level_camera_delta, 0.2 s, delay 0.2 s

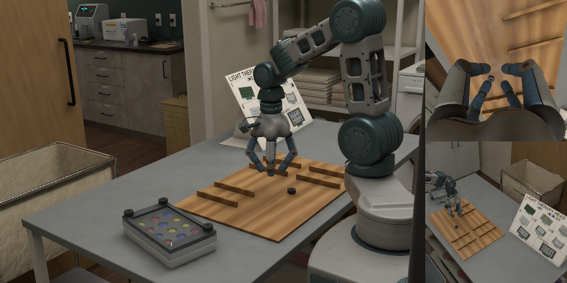R 137 531 1333, -1 100 0, 16 0 99, 38, tips 0 -29 157, 28 0 157, 0 28 158, -28 0 157. Base. Camera 634, -2 32 95, 100 5 0

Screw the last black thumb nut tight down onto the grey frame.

R556516520500496499500t500500500i500500500m500500500r500500500 B500500500
